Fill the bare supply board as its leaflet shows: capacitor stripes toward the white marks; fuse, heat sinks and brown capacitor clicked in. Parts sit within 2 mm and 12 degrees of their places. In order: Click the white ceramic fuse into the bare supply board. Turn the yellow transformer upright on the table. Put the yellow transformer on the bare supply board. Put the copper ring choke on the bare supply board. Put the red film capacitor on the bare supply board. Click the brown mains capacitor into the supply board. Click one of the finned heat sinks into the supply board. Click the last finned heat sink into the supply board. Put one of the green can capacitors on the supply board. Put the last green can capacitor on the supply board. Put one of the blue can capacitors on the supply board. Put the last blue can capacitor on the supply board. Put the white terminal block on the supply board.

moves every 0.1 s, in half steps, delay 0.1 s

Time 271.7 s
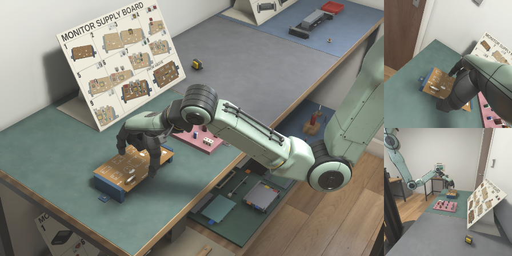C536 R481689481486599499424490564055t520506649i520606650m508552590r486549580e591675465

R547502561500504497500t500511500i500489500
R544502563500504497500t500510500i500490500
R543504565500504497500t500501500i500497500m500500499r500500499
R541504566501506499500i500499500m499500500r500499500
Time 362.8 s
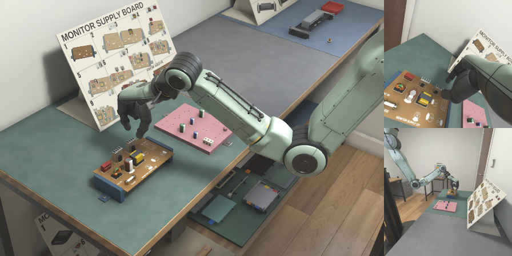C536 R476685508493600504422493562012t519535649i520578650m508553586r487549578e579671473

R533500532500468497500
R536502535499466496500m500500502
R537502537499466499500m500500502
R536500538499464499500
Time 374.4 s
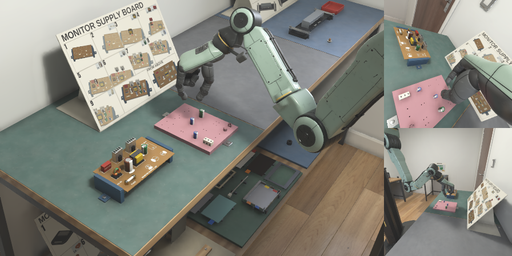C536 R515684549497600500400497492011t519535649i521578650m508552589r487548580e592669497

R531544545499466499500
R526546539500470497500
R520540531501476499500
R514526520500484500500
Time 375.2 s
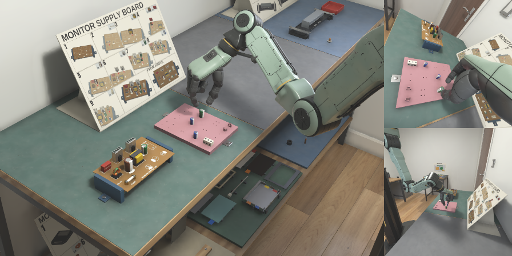C536 R522695560497600499406497466011t519535649i521578650m508552589r487548580e592666506

hold
R500504500
R500512500
R500524500
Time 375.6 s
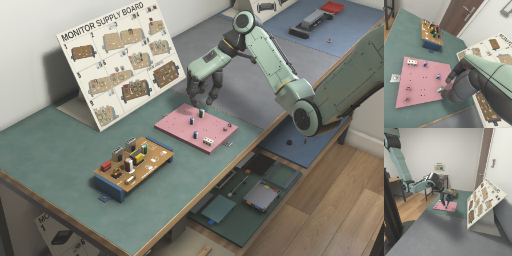C536 R522696560498600499406497466011t519535649i521578650m508552589r487548580e592666505

R499532499
R500528497
R500518500t501501500i500499500
R501510501t500505500i500496500
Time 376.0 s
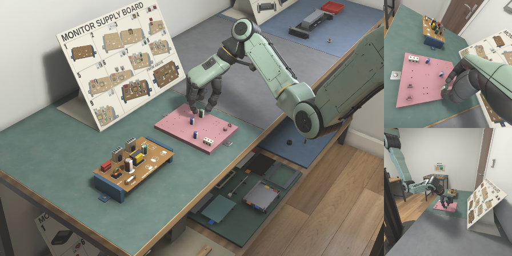C536 R522702559498600499406497466011t519535649i521578650m508552589r487548580e593667504

R500506500
Rt500504500i500495500
R500500500t500504500i500495500
Rt500504500i500495500
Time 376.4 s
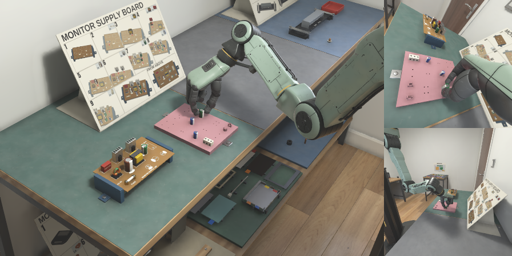C536 R522703559498600499406497466004t519540649i521573650m508552589r487548580e593667504

Rt500499500i500499500
Rt501503499i501496499m500500499r500500499
Rt501507497i501492497m500500496r500500496
Ri501493498
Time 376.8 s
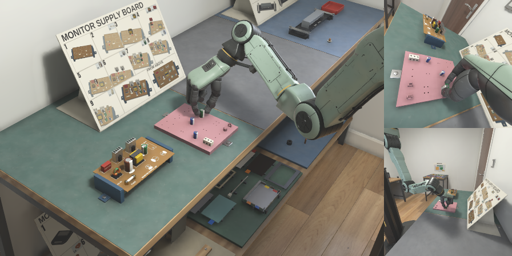C536 R522703560498600499406497466003t519540649i521572650m508552589r487548579e593667504

R500492500t501508498i501493498m500500496r500500496
R499482499m500500496r500500497
R499466496500502500500m500500496r500500497
R497454492500504500500m500500496r500501497
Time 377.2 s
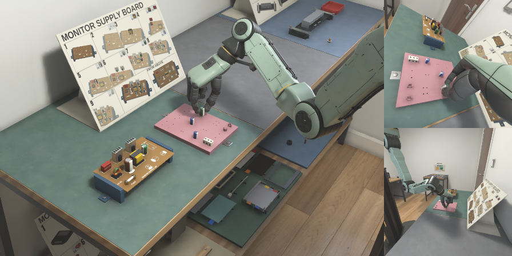C536 R522699559498600499406497466002t520541648i521571650m508553583r487548574e592667504

R491450483500512500500m500500496r500501497
R486454472500520500500
R480468461500528500500i501492498m500500497r500501497
R474482452499534499500
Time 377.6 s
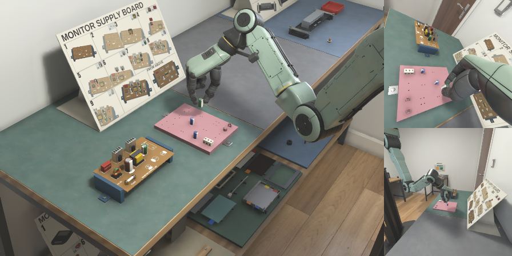C536 R519689553497600500402497480002t520541648i521571650m508553579r487550570e593669500

R474492449499536499500m500501497r500501498
R473498448500536500500r500501498
R474500449501536501500
R474500449501538501500
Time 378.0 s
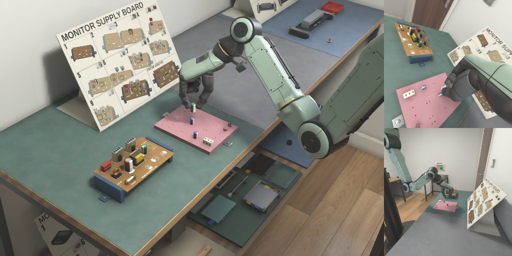C536 R513688542498600500400498508003t520541648i521571650m509554576r487551567e595673488

R473500448500538500500
R473500448500536500500
R473500448501536501500
R473502448500536500500
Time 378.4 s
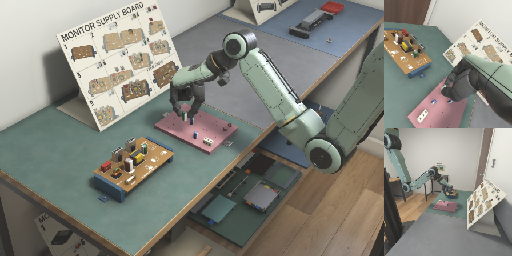C536 R508688532498600501406498533003t520541648i521571650m509554576r487551567e597675481

R473500448500536500500
R474500449500536500500
R474500449500536503500
R473500448501536501500
